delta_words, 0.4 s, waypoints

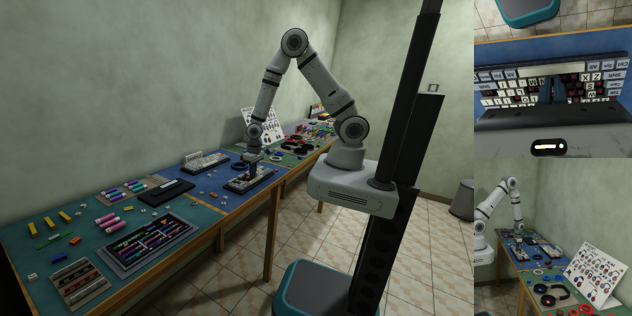R 91 479 1023, 1 100 0, -62 1 -78, 4. Base. Camera 523, 1 36 93, 100 -3 0

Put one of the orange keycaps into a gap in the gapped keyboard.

R right 50 up 35 away 50 cw 14 open 21 B500500500
